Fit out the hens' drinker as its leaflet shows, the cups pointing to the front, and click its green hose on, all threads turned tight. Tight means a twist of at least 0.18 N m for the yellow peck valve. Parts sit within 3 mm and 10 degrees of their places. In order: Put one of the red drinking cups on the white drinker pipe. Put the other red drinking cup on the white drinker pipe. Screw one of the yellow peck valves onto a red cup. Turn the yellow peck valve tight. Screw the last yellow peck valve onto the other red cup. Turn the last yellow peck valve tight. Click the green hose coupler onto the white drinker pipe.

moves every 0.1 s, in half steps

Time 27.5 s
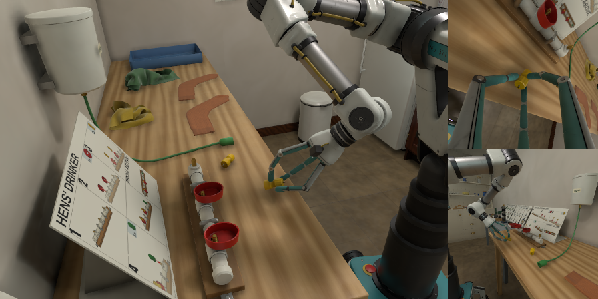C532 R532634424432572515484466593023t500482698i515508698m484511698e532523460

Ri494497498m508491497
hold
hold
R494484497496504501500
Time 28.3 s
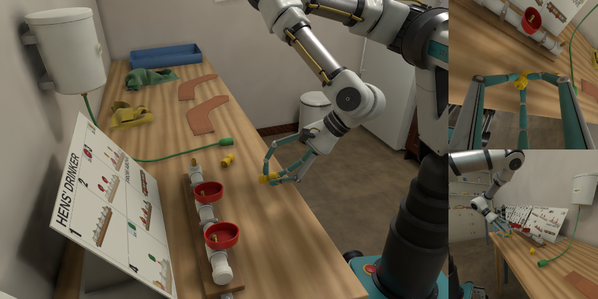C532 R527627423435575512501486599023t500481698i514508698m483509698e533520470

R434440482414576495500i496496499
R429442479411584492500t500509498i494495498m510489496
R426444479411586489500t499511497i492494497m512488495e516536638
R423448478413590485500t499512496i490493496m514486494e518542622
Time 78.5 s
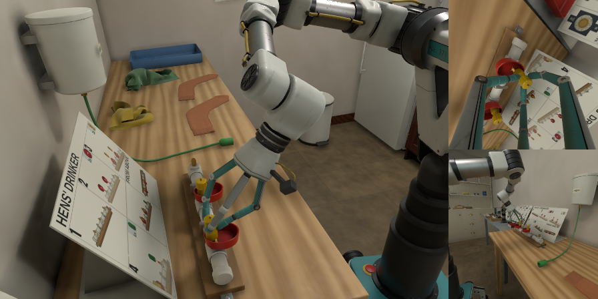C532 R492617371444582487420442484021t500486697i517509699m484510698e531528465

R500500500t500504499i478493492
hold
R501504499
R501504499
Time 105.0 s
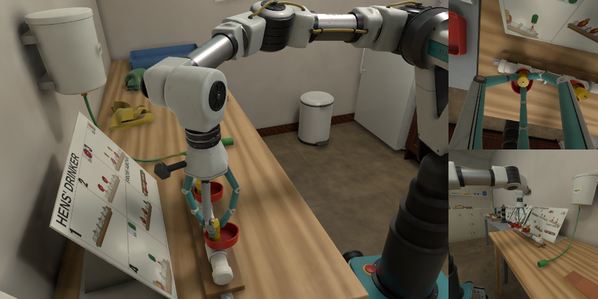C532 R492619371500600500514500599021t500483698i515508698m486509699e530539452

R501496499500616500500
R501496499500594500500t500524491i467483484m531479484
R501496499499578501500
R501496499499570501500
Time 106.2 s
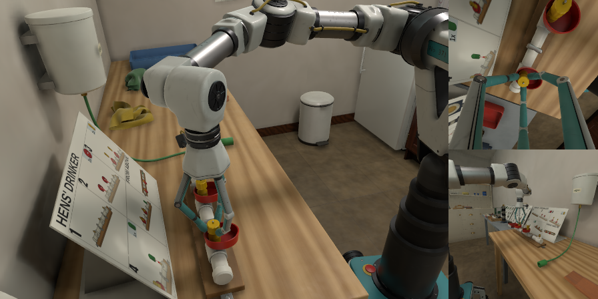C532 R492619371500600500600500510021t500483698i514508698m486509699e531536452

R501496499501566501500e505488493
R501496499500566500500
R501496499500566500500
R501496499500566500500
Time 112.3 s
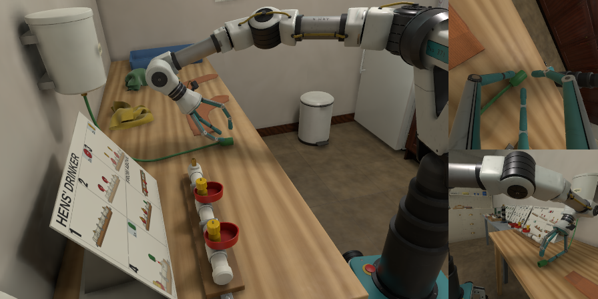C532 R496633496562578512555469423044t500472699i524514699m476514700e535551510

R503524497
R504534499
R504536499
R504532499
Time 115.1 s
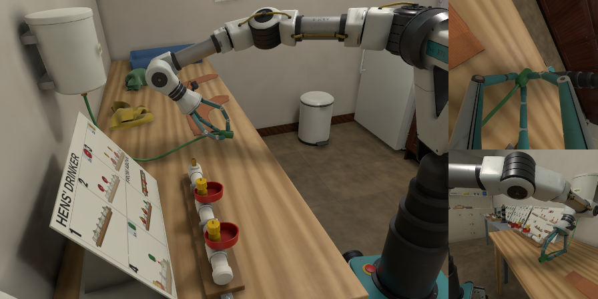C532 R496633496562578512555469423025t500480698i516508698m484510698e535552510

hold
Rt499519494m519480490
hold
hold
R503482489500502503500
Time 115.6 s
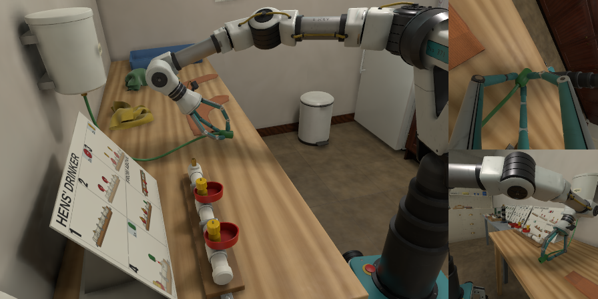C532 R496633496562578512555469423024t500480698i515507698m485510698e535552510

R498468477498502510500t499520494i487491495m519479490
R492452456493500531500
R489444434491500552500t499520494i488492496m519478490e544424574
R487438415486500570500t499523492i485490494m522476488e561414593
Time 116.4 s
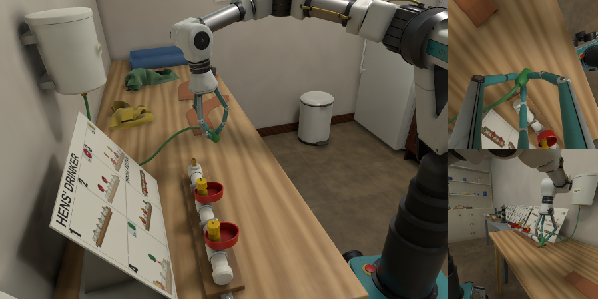C532 R486620472501600501565500424024t500480698i515507698m484509698e549533530

R481460387479500587500t499525491i481487492m528473484
R482468392480500581500
R483476399481500574500t499526491i482488493m528472483e515490513
R484484409483500559500e501490499
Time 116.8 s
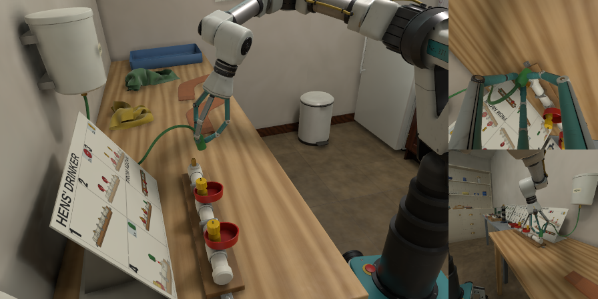C532 R480615455457590491560521423024t500480698i515507698m484509698e555530536

R485492419487498545500t499518494i492493497m520477489
R490500439492498527500t499518494i493493497m518478490
R493508460t499520494m520478489
R497506479497500506500t499522493
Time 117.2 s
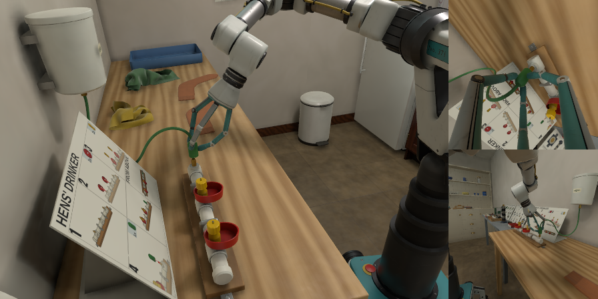C532 R477615445444582487557526422025t500479698i516507698m484509698e552529532

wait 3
Rt499522493
hold
R501498499t499522492
Rt499522492i493492497
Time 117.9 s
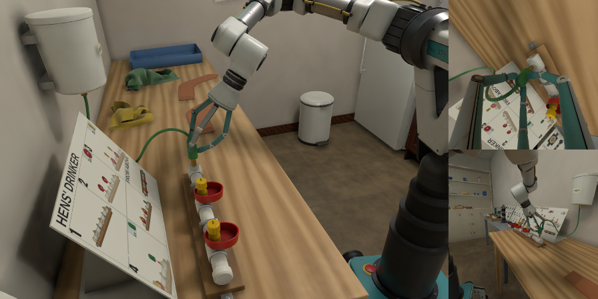C532 R476615444444581486557526422024t500479698i516507698m484509698e552529532

Rt499522493
R501498499501500501500t499521493
hold
hold
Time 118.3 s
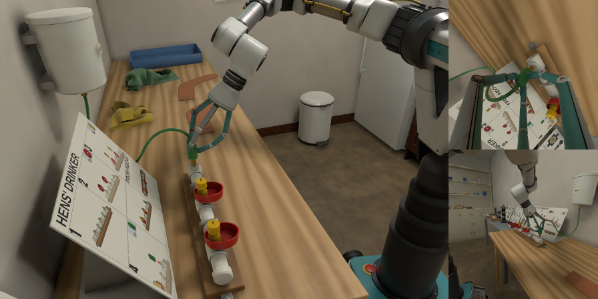C532 R476615444443581486557526422025t500480698i516507698m484509698e552529532

Rt499522493
hold
R500498497500500497500t499521493
R500500497500502494500
R500504497t499521493
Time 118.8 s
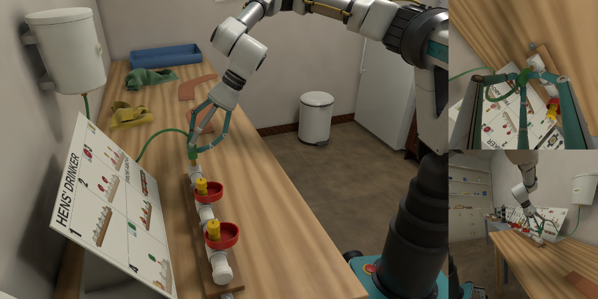C532 R476615444444582487557526422025t500480698i516507698m484509698e551529531

R500506497t499522493
R503508497
R503510497t499521493
R503510497
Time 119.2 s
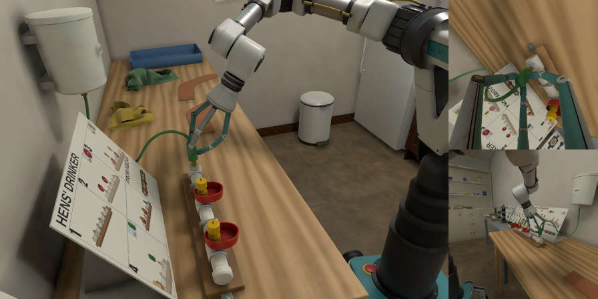C532 R476617444445583487556525421025t500480698i516507698m484509698e551530531

R503510497t499521493
R501510499t499522493
R501510499
hold
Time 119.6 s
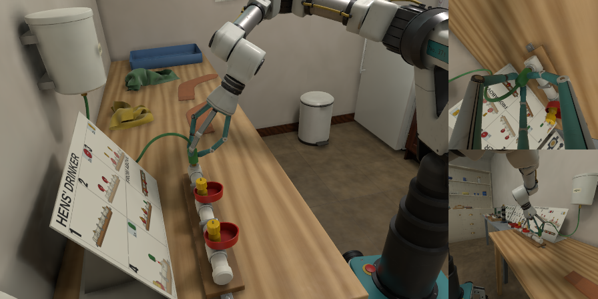C532 R476619444445583487557525421025t500480698i516507698m484509698e550531531

Rt499523492i491491497m522477488
R501498499t499525491i488490496m525475486
Rt499527490i485488494m528473483
Rt499526491i486488494
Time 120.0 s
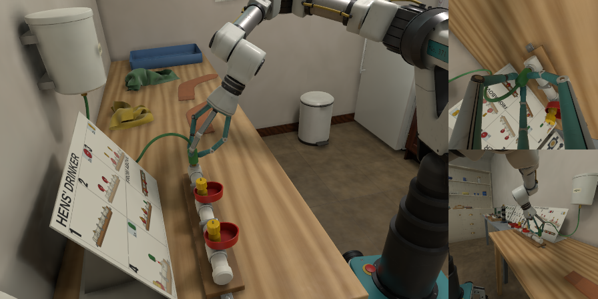C532 R476619444445583487557525421024t500480698i516507698m484509698e550531531

Rt499524491
Rt499525492m526473485
Rt499525492i487489495
Rt499524492i488490496m525473485
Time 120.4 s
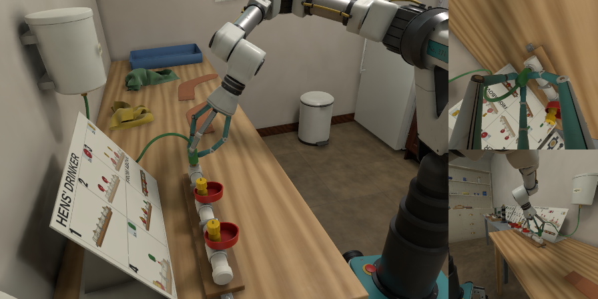C532 R476619444445583487557525421024t500479698i516506698m485509698e550531531

R501500499t499530488i487489495m528472483
R501504499t499532487i485488494m530471481
R501508499t499533487m530470481
R500512497t499536485i480485491m535467477
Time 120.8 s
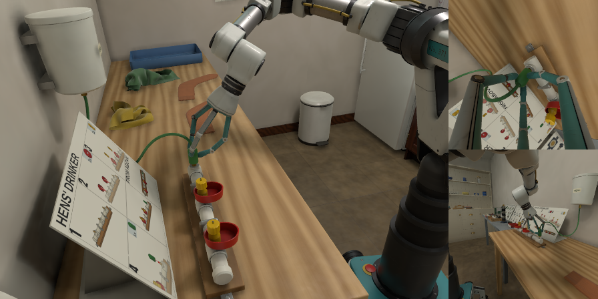C532 R476619444445583487557525421024t500480698i516507698m485509698e550531531

R500516497t499540482i475482488m540465473
R499518499t499541481i471480486m544463469
R499518499t499538483m544463468
R500516500t499537484m542463470
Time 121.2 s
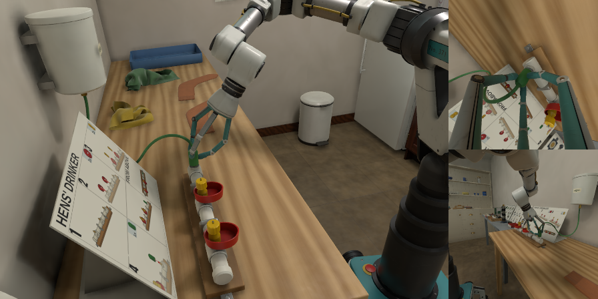C532 R476621444445583487556525421023t500480697i515506698m485509698e550532531

R499520499t498537484i472480486m541464472
R499524499t498538484m541464471
R499526499t498538484i473481487m543464470
R499528499t498538484i474481488
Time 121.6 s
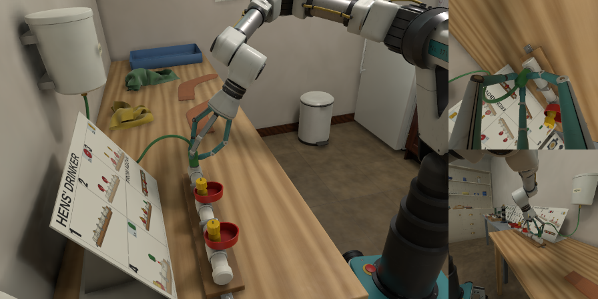C532 R477622444445582487556525421023t500480697i515506697m484507697e550533531

R497530500i456478475m546476474
R497530500
R499500499
Ri460479478
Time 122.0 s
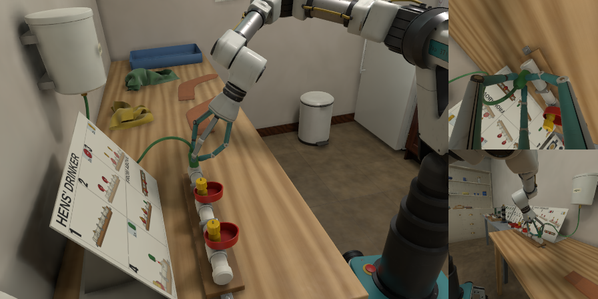C532 R477624445445583487556525421021t500480697i511505695m486511698e549534531

hold
R499494496
Ri459477477m543470474
hold
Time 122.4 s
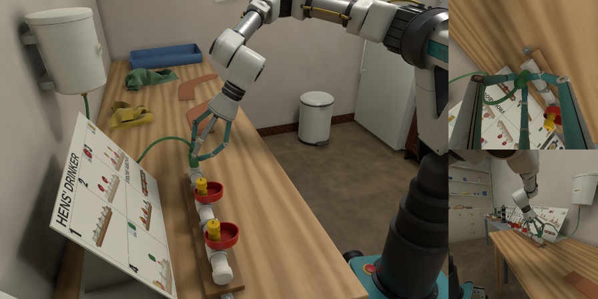C532 R477623445446583487556525421021t500481697i512506696m487512698e549534531

R499494496
R497492497
hold
R497490497
Rt500536485i458477475
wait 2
R499494496t500524492i471484486m529479486
R499498496499500501500t500506499i493496498m507495498
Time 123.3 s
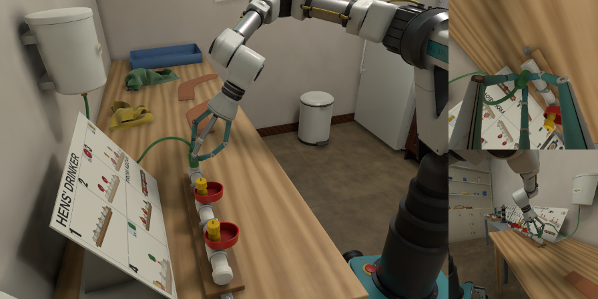C532 R477623445446583487557525421021t500481697i512506696m487513698e550534531

R499502496499502501500t500499500i501500500m499500500
R499504496t500499500i501501500m499501500
R499506496499504501500t500498500i502501500m499500500
R500502497t500498500m498501500
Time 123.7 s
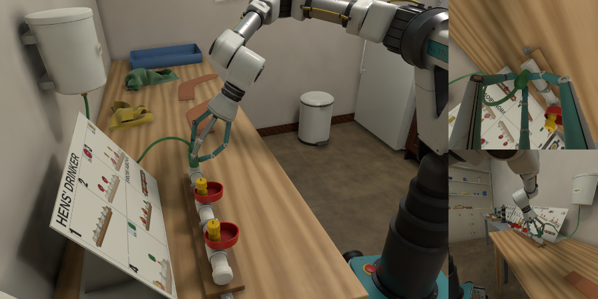C532 R476624445446583487555524420027t500478698i514508696m485514698e549534531

R507492499497502500500t500497500i503502501m497501500
R517476501i503502500
R537452507t500500499e527478527
R556430511t500499500i505503501m496500500
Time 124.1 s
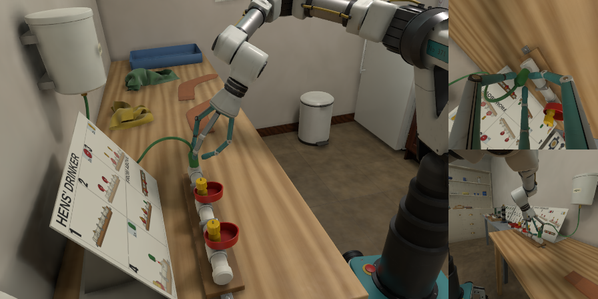C532 R479620445446583487555523420032t500476697i518510697m482515698e551533532

R570418514t500497502i506504503m495500501
R577418516t500496502m495499501
R570426514i503502501
R560436512
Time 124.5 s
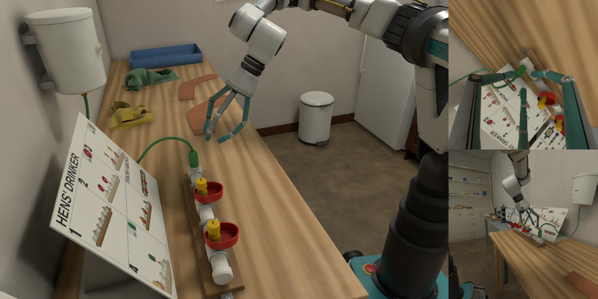C532 R491607448445583487555523420042t500473699i523513699m477514699e558528539

R546452509i501501500m499500500
R531468504
R517480501t500499500
hold
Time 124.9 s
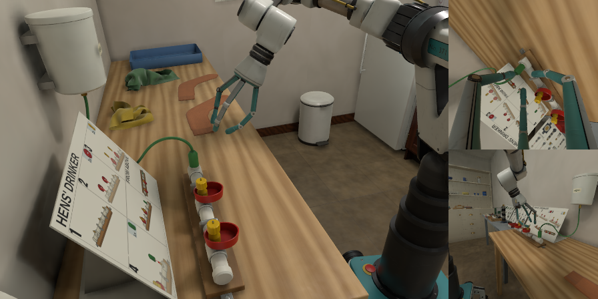C532 R495602449446583487555523420043t500472699i524514699m476514699e562526541

hold
hold
hold
hold
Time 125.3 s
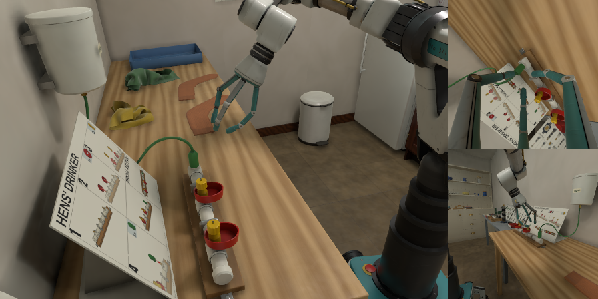C532 R496602449446583487555523420043t500472699i524514699m476514699e562526541

hold
hold
hold
hold
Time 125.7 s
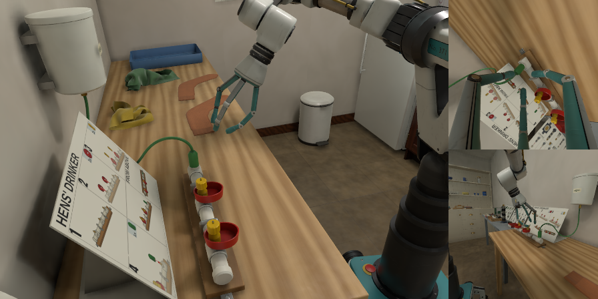C532 R496602449446583487555523420043t500472699i524514699m476514699e562526541

done
